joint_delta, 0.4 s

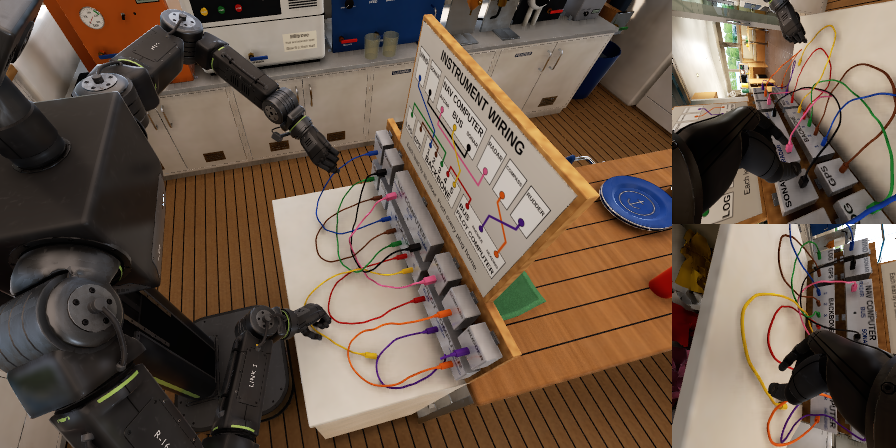R joints 23 50 -81 122 -21 -64 35, 374 -152 847, 42 -40 -82, 69 73 0, 10, tips 13 23 104, 13 56 105, 5 36 62, -8 34 56, -18 33 50. L joints 86 74 -109 120 76 -15 -57, 498 218 1033, 69 0 -72, 0 100 -1, 17, tips 13 -19 105, 13 -60 105, 6 -36 62, -8 -34 55, -18 -33 50. Torso joints 832. Base. Camera 353 -406 1661, 13 56 -82, 97 -24 -1

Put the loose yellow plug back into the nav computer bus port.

R503505502489503515503501t500499500i500500500m500500500r500500501l500500500 L499499500499497501503499t500500500i501500500m500500500r500500500l500500500 B500500500
